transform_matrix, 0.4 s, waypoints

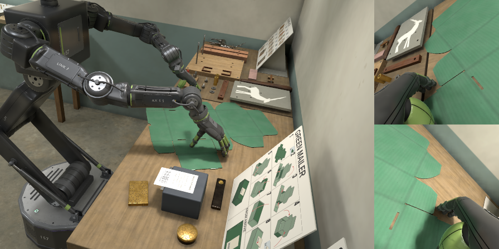R 710 -153 841, -10 -1 -99, 97 22 -10, 96, tips 15 -12 123, 21 106 124, 4 106 125, -13 107 122, -28 104 102. L 538 200 840, -9 -5 -99, -89 -44 10, 96, tips 15 12 123, 21 -106 124, 4 -106 125, -13 -107 122, -28 -104 102. Base. Camera 777 -1059 1507, -14 83 -54, 97 23 10
right matrix: -0.219 0.970 -0.104 0.710 0.976 0.219 -0.013 -0.153 0.010 -0.104 -0.995 0.841; gripper: 0.096; thumb: 0.015 -0.012 0.123; index: 0.021 0.106 0.124; middle: 0.004 0.106 0.125; ring: -0.013 0.107 0.122; little: -0.028 0.104 0.102
left matrix: 0.439 -0.894 -0.090 0.538 -0.899 -0.436 -0.049 0.200 0.005 0.102 -0.995 0.840; gripper: 0.096; thumb: 0.015 0.012 0.123; index: 0.021 -0.106 0.124; middle: 0.004 -0.106 0.125; ring: -0.013 -0.107 0.122; little: -0.028 -0.104 0.102
base: 0.000 0.000 0.000

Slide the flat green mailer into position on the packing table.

right matrix: -0.219 0.970 -0.105 0.707 0.976 0.219 -0.013 -0.154 0.010 -0.106 -0.994 0.839
left matrix: 0.439 -0.893 -0.097 0.534 -0.899 -0.436 -0.051 0.198 0.004 0.109 -0.994 0.838
